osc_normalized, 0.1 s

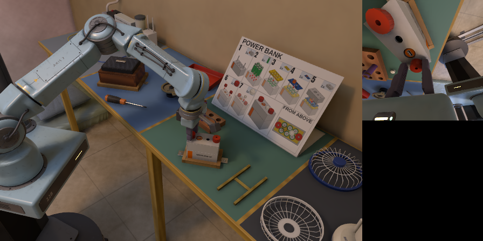R 576 192 101, 0 0 -100, -26 -97 0, 32. Base. Camera 706 -486 725, -18 76 -63, 97 23 0

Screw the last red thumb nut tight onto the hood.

[0.005, -0.011, 0.006, -0.001, 0.000, 0.103, -0.04, 0.000, 0.000, 0.000]
